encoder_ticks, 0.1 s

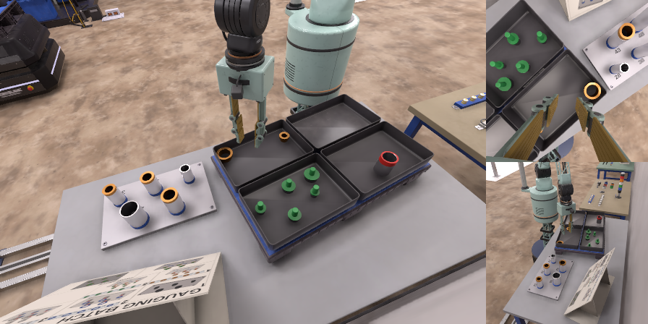R joints 141 41 118 -1 21 -7, -497 -431 176, -2 -1 -100, -73 68 1, 48. Torso joints 223. Base. Camera -648 -920 666, 16 62 -77, 94 -32 -7
3648,2511,3386,2038,2282,1969,48,223,0,0,2048

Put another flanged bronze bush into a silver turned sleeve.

3625,2494,3445,2040,2253,2081,48,223,0,0,2048
